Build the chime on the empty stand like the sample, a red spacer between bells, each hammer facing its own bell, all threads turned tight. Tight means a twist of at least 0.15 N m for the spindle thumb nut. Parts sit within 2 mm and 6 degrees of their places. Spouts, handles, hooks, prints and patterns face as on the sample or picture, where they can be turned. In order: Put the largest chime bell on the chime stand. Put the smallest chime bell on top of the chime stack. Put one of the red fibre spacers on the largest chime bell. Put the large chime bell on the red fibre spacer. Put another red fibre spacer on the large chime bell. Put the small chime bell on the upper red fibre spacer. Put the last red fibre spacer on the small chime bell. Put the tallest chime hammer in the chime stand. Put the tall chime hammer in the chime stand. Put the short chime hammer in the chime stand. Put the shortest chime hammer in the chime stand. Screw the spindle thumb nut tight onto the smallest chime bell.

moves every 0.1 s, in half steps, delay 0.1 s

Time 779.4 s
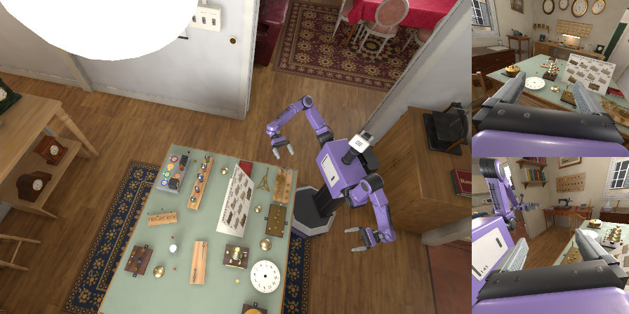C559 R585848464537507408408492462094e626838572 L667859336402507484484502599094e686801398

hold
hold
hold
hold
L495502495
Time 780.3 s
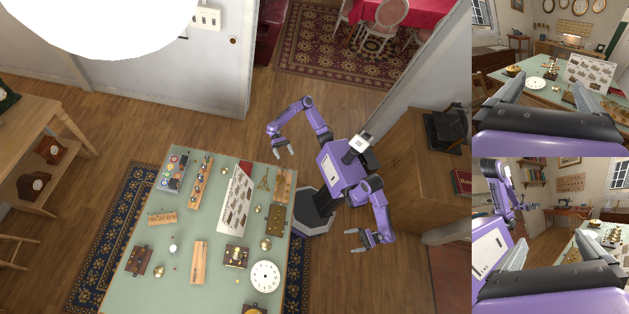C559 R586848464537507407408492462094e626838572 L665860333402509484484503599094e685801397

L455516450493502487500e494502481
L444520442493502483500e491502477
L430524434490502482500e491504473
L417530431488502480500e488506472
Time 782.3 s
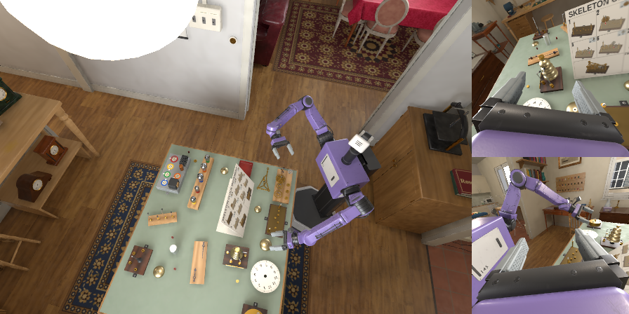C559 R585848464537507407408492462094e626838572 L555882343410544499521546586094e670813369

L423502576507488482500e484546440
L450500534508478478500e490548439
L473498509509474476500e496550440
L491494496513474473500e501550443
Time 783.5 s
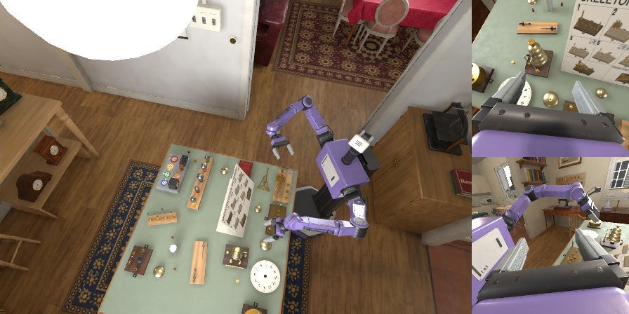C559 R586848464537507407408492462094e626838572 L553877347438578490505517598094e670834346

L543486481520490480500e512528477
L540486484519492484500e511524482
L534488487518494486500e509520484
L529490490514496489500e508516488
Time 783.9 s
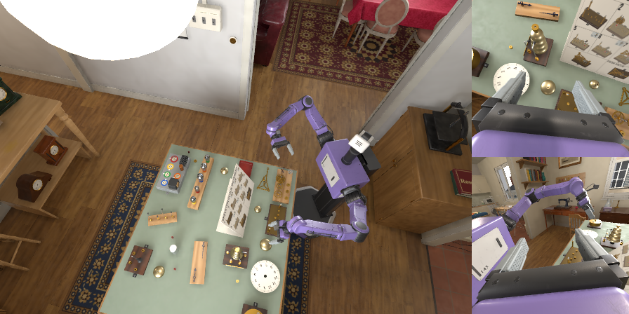C559 R586848464537507407408492462094e626838572 L560874344446584496502506600094e672838343

L521492492513498491500e504512491
L515496495509498492500e503508495
hold
hold
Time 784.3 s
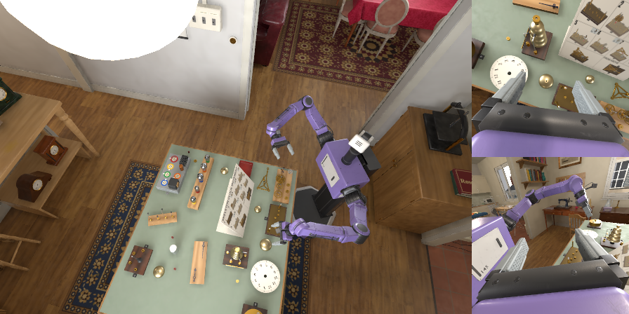C559 R586848464537507407408492462094e626838572 L563873343450586500501500600094e673840341

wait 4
L496502499
L496504499
hold
hold
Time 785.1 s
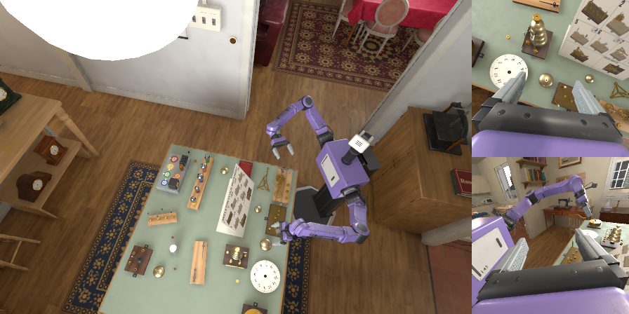C559 R586848464537507407408492462094e626838572 L563873343450587500500500600094e673840342

hold
L496510501500498500500
L492524502
L490548500500494500500
L487574498500490500500
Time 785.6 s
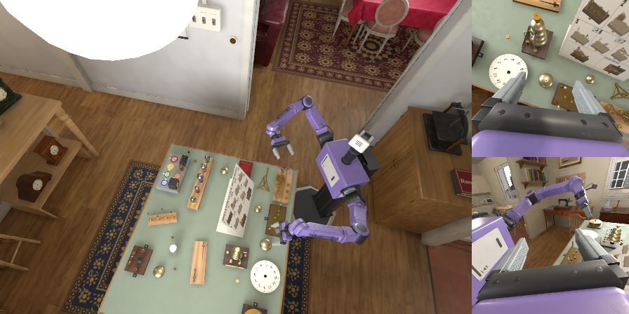C559 R586848464537507407408492462094e626838572 L562876344450587500499500600094e672841341

L487602498500486500500
L487620498500482500500
L488634500500482500500
L490638500500480500460
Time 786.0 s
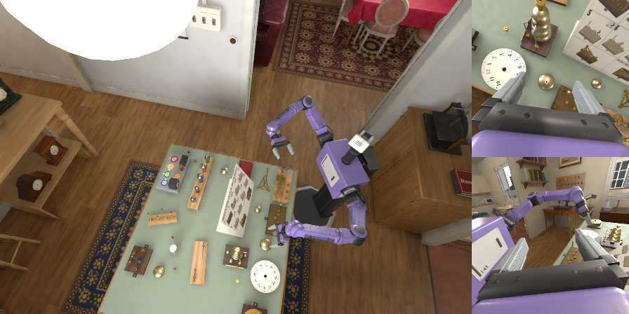C559 R586848464537507407408492462094e626838572 L560893343450587495490500600094e671845340

L490640500500480500460
L490636500500480502460
L490624500500484502480
L492608500500486502500
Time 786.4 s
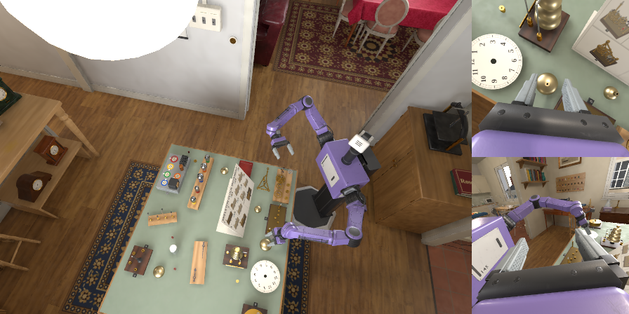C559 R586848464537507407408492462094e626838572 L559915343451587490480500598038e667851339

L494588499500490500500
L496570501500492500500
L496550501
L498532500
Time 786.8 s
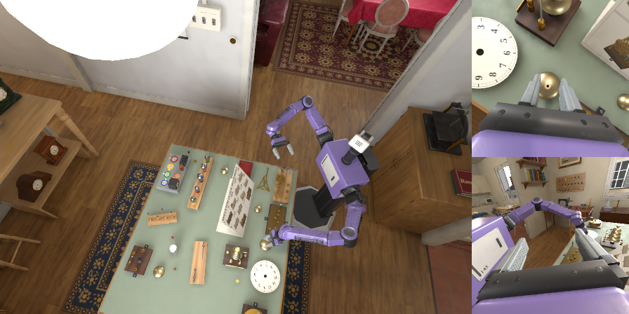C559 R586848464537507407408492462094e626838572 L558927343451586487475500597038e664855339

L498518498
hold
hold
L498502500
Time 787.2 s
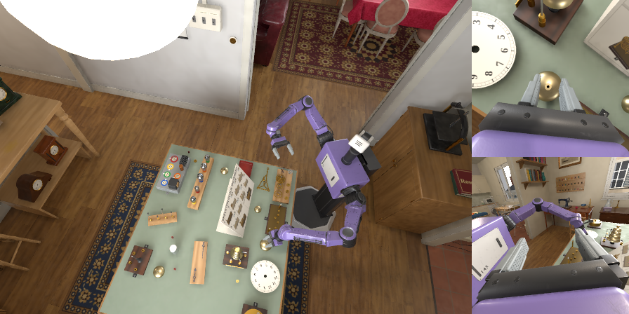C559 R586848464537507407408492462094e626838572 L558929343451586487475500597038e664855339

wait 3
L498514500
L500526500
L500538500
L500544498
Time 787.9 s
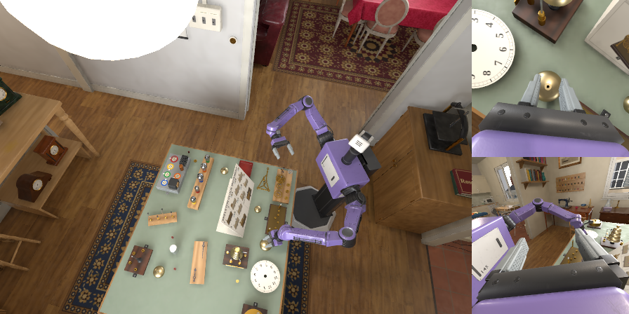C559 R586848464537507407408492462094e626838572 L559932343451586487475500597038e663856339

L500538498
L500528500
L498516500
hold
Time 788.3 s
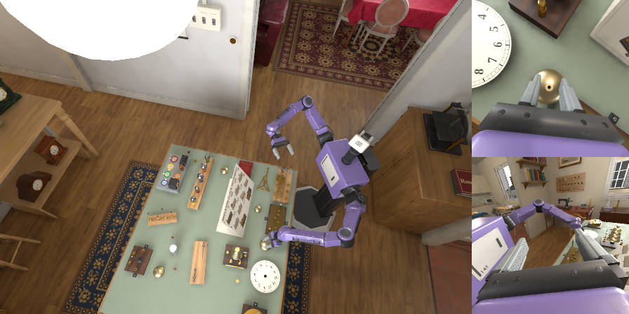C559 R586848464537507407408492462094e626838572 L559937343451586487475500597038e662858339

hold
L498502500500500500462
hold
hold
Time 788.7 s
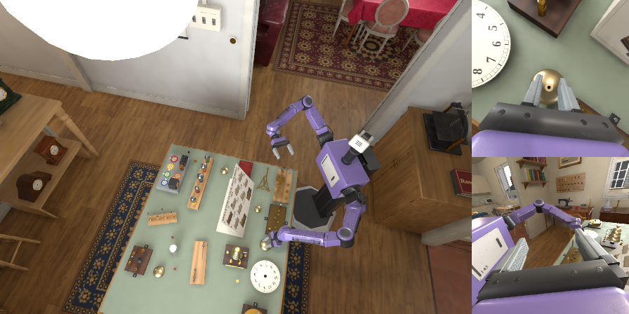C559 R586848464537507407408492462094e626838572 L559937343451586487475500597015e662858339

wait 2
L500496498
L500488498
L502474500
L507460503
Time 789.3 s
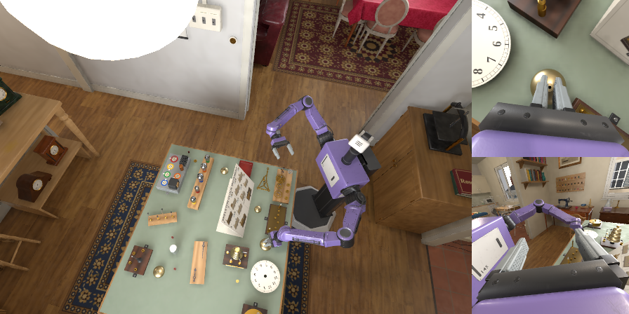C559 R585848464537507407408492462094e626838572 L559936343451586487475500597015e663858339

L518444507
L529428513
L543410520
L550396527
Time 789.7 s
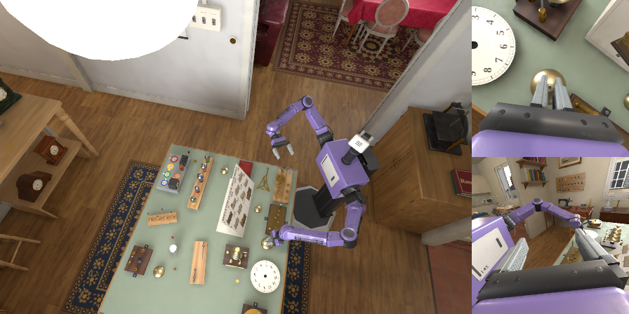C559 R585848464537507408408492462094e626838572 L562927344451586487475500597015e668854338

L556386538
L556384546
L554386558
L550390568
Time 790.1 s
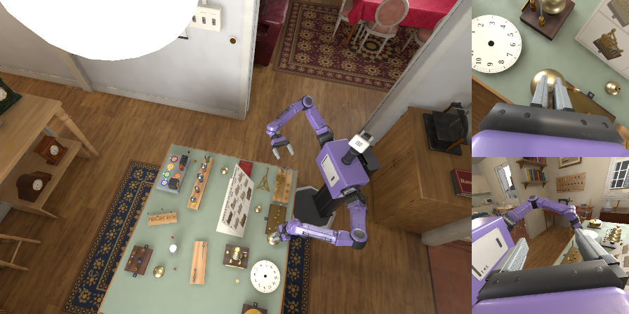C559 R586848464537507408408492462094e626838572 L571910350451586487475500597015e678848336

L549396580
L545404591
L539414604
L535426615
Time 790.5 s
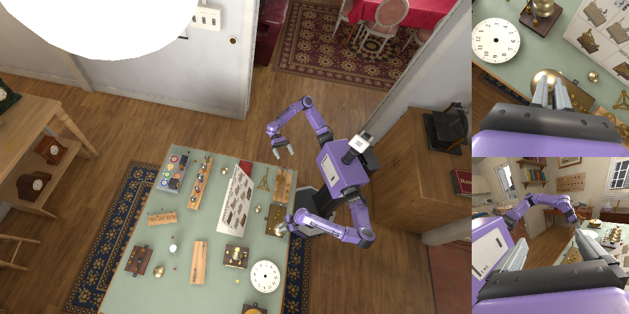C559 R586848464537507408408492462094e626838572 L578893363451586487475500597015e682842338

L533440624
L530452629
L529466633
L529476633
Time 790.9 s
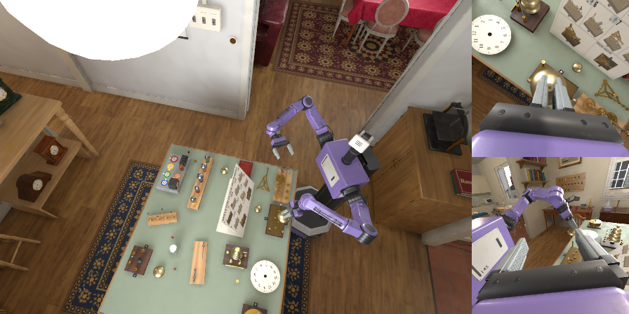C559 R586848464537507408408492462094e626838572 L584883382451586487474500597015e679834343

L531486624
L530492608
L525498583
L519500555
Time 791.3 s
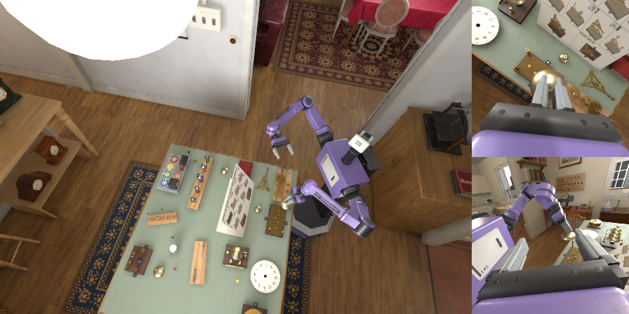C559 R585848464537507408408492462094e626838572 L589881401451586487474501597015e674827350

L510502531
hold
hold
hold
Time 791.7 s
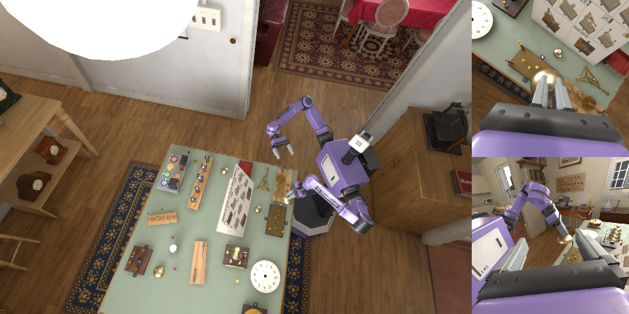C559 R586848464537507408408492462094e626838572 L591881406451586487474500597015e673826351

hold
L500500490
L504500477
L507502454
L513502432
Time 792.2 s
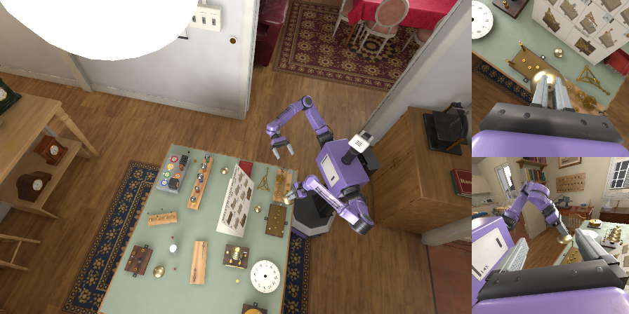C559 R585848465537507407408492462094e626838572 L591881404451586487475500597015e675827350

L518504407
L522506387
L524508375
L525510371
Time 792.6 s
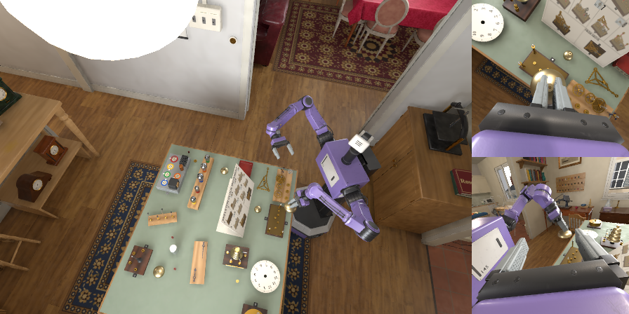C559 R586848464537507407408492462094e626838572 L594881388451586487475500597015e686835341

L525510369e571596445
L523510371e564606451
L523510381
L520508396
